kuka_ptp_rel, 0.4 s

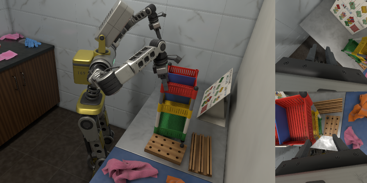R joints 144 63 -109 109 -70 94 51, 407 -283 396, 34 5 -94, -9 -99 -8, 72. L joints 134 65 -90 104 100 -108 -130, 407 331 443, 41 8 -91, 18 -98 0, 30. Torso joints 472. Base. Camera 230 -1265 936, 3 85 -52, 100 1 9

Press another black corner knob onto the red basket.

R: PTP_REL {A1 1.44, A2 0.37, A3 0.23, A4 -2.07, A5 -2.06, A6 5.11, A7 -4.34}
R: GRIP(72.3)
